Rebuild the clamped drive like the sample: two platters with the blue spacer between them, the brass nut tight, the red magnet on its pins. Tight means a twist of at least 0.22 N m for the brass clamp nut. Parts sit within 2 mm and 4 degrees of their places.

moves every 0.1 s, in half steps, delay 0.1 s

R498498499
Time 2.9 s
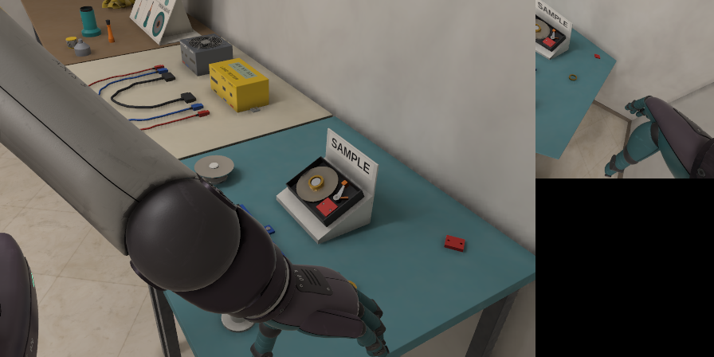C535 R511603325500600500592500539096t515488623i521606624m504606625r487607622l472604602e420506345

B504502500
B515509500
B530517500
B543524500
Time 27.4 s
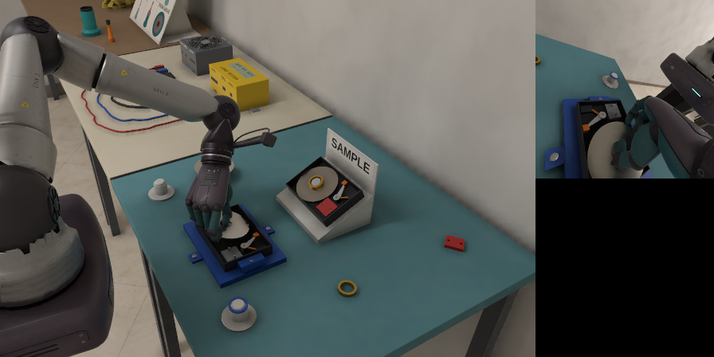C535 R477655425505599486478487403019t516521607i517566608m506544567r490542560l478541554e400568447

R499506496
R498504495
R498504495502500501500
R498502495504500499500
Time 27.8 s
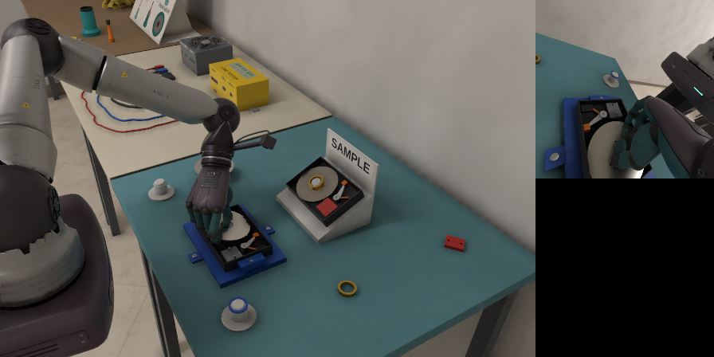C535 R477656424506599485478487403019t517521607i517566608m506544567r490542560l478541554e400568447

hold
Rt498501499i501496498
Rt498502499
Rt498503499i501494498m500500499r500500499
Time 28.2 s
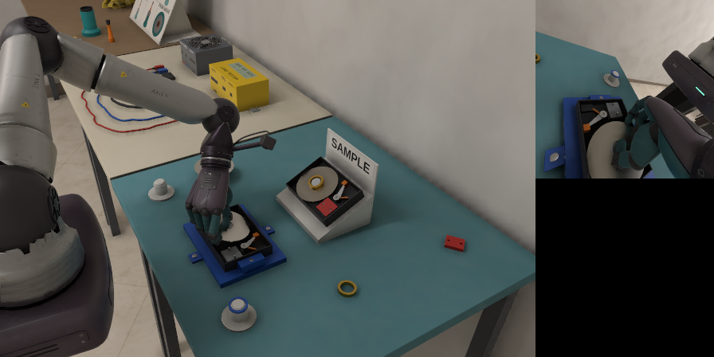C535 R477656424506599487478489403019t517521606i517566608m506544567r490542560l478541554e400568447

Rl500500499
Rm500501498r500501498
Rt499502499i501496498
Rt499501499i500498499m500500501r500500501
Rt500499500i500501500l500500501
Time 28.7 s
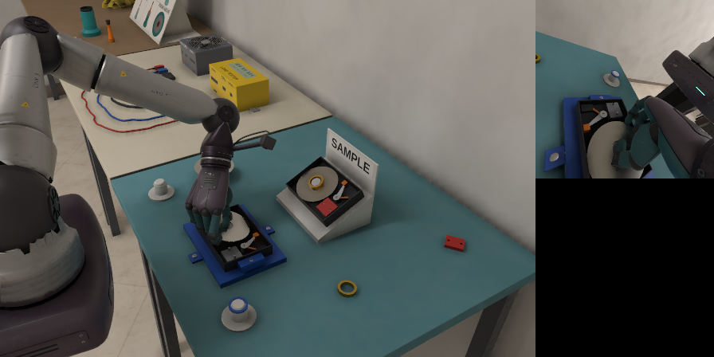C535 R477656424506599488478489403019t517521607i517566608m506545565r490542558l478541553e399567447

Rt499496500i500503500
Rt499494501i500506500
Rt498493502i499509499m500499503r500500502l500500502
R498502499t499493502m500499505
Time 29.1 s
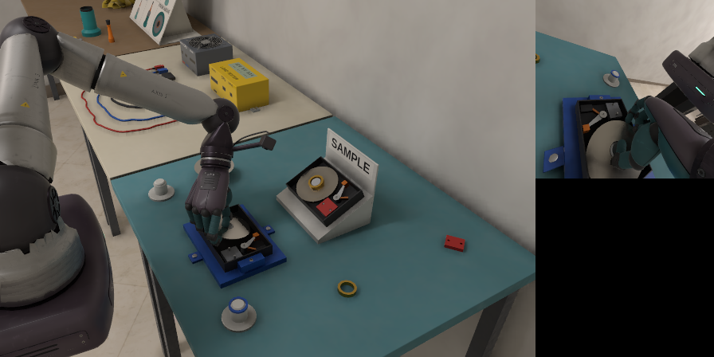C535 R477656424506599487478489403022t516519606i517569608m506544567r490542560l478541554e399568447

Rt499493502m500500506
Rt499494501r500500502l500500502
R500496500
R500488500t499494500m500500501r500500502
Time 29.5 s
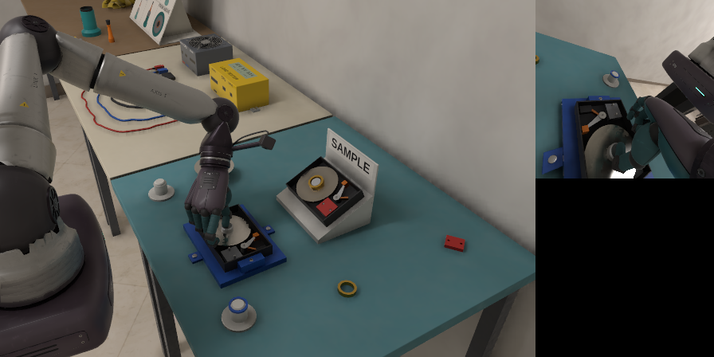C535 R477655424506599488477489403029t516516608i516576607m506543573r490542562l478540556e399567447

R500478500504500501500m500500501r500500502l501500501
R501472498509500505500t500498499l501500501
R500468494514500507500t501506498
R500472494518500509500t501507498r500499501l500499501
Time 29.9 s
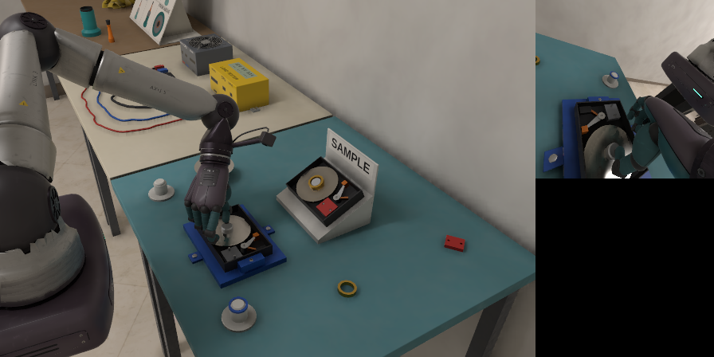C535 R477653424505599489478491403034t515510608i516576607m506544574r490542564l478540558e399565446

R500478494517500506500
R501484496515500505500t501503499r500499501e507474492
Rt500501500r500499501l501500501
Rl501500501
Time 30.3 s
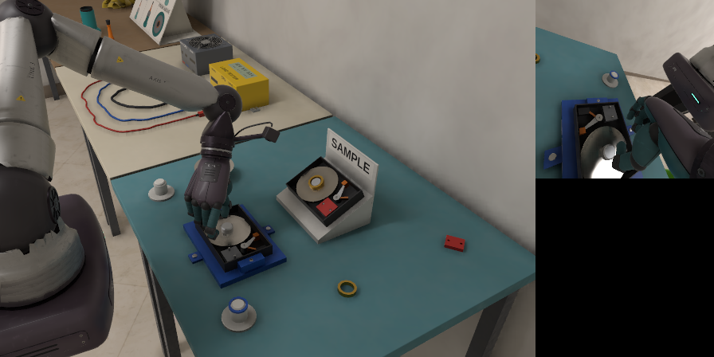C535 R477650424501600498478498402027t516518606i516576607m506544574r490541565l478539559e401558444

hold
R499498497
hold
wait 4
R504498478
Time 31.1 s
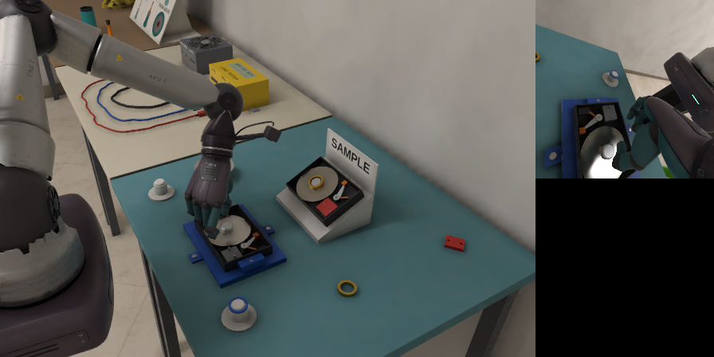C535 R477649424501600500478500402027t516518606i516576607m506544574r490540566l479539560e401558444

R510496455500502500500
R521492412
R531488373500504500500
R535486345500504500500e555482501
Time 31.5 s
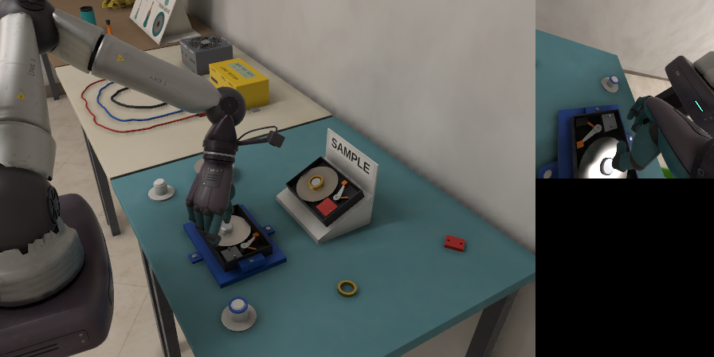C535 R479648417500600500477500403027t516518606i516576607m506544574r490540566l479539560e403557444

R537486333500504500500e570484502
R535490338500504500500e578488501
R531494356e581492500
R524508394
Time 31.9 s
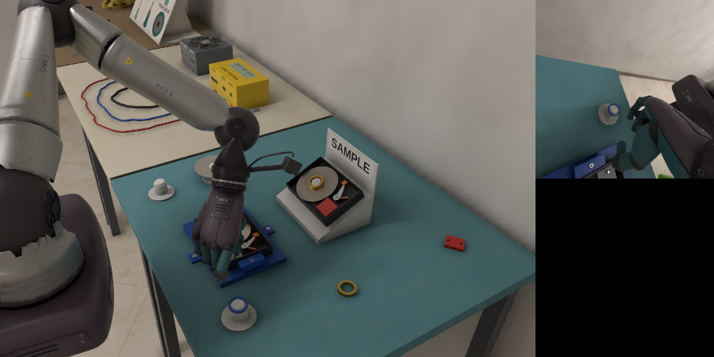C535 R485647392500600501475501403027t516518606i516576607m506544574r490540566l479539560e413554444

R514518433
R506520466
hold
hold
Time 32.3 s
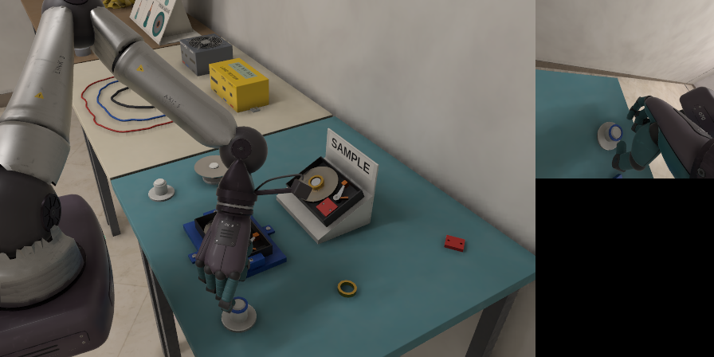C535 R487649382500600500475500403027t516518606i516576607m506544574r490540566l479539560e422554444

hold
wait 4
R498510499
R500520500500502500500
R500532500
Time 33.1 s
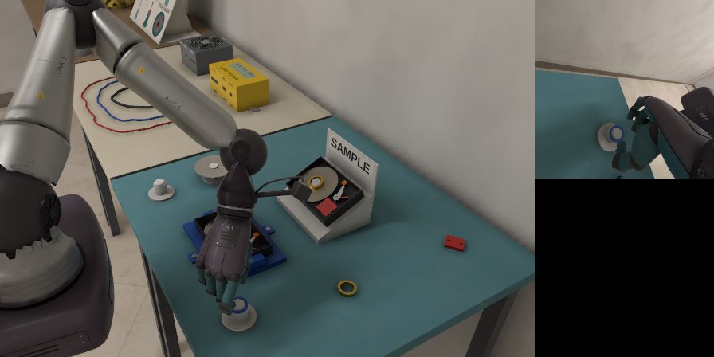C535 R487650381500600500475500403027t516518606i516576607m506544574r490540566l479539560e423555444

R501538498
R499536497
R499528497
hold
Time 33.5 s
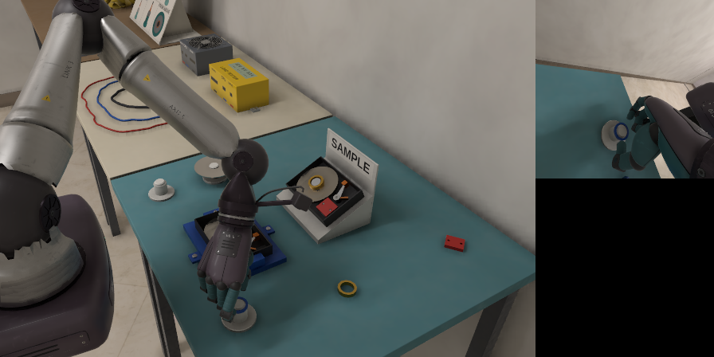C535 R487655382500600500474500404027t516518606i516576607m506544574r490540566l479539560e425558446

hold
hold
hold
Rt501505500i500495500
hold
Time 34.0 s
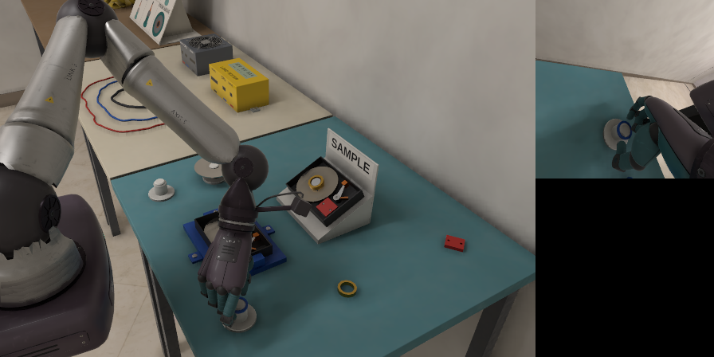C535 R487657382500600500474500404027t516518606i516576607m506544574r490540566l479539560e426559446

R499500497
Ri500495500
hold
Ri501495500
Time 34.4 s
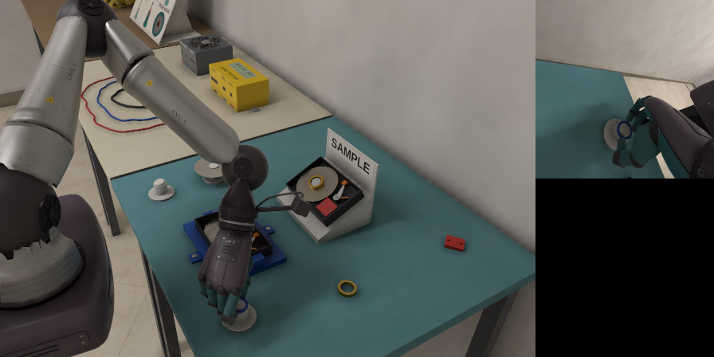C535 R487657382500600500474500404019t517523606i517570607m506544574r490540566l479539560e426559446

Rt500499500i500499500
Rt500502499i500498499m500500499r500500499l500500499
R501498498t500504499i500498499m500500497r500500497l500500497
R501492498
R500482500t500504499i500496499m500500497r500500497
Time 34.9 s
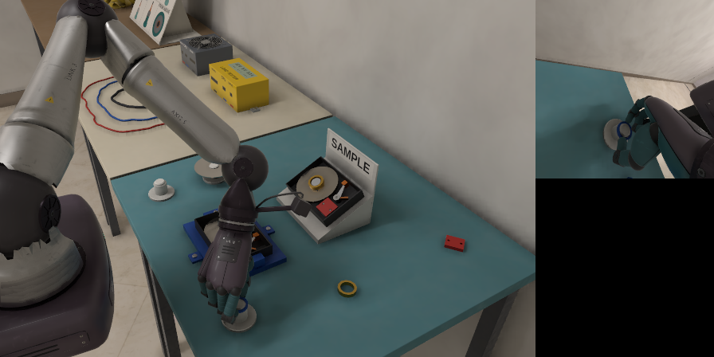C535 R487657382500600500474500404017t517524606i517567607m506544572r490540564l479539558e426559446

R498464506i501495499m500500497r500500497l501500498
R494448521t500503499m500500497l501501498
R488454564501500504500t500501499i500496499m500500497r500501497l500500498
R482468608501500509500l500501498
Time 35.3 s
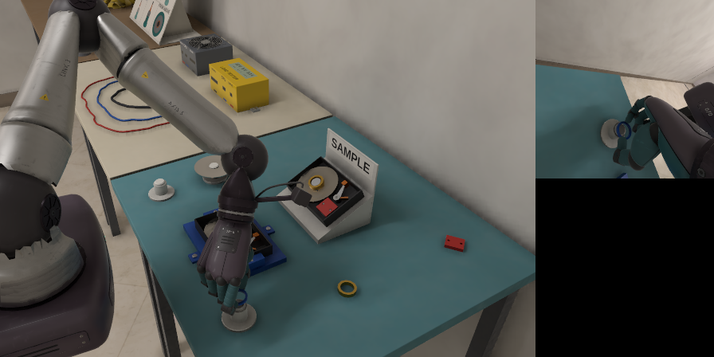C535 R487652383500600500474500404016t517525607i517568608m506544569r490540561l479540555e424556445

R476484642502500511500l500500499e441500500
R474494661504500512500r499501500e451506501
R472498666506500513500i501496498e463510502
R472502666505500515500t500502499
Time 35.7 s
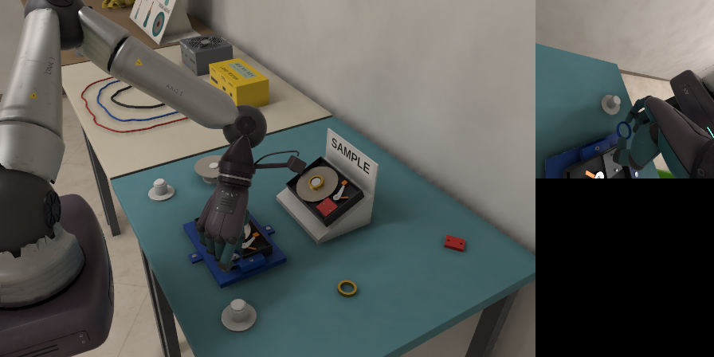C535 R484649405495600501474500404016t517525606i517568608m506544567r490541560l479540554e415555445

R474508652504500512500i501495498m500500499r500501499
R476518630504500512500t500503499l500501499
R482528589m500501498r500501498
R490534550l500501499
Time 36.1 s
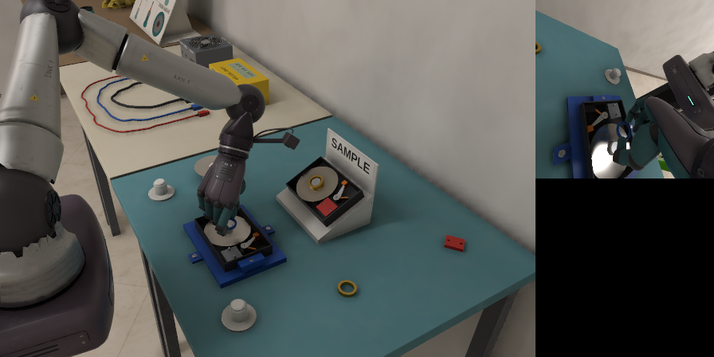C535 R480650426489599502474499403016t517525607i517567608m506544567r490542559l479540554e412557445

R497528520
Rt500502499i501496499
Rt500501499m500499501r500500501l501499501
Rm500499502r500499502
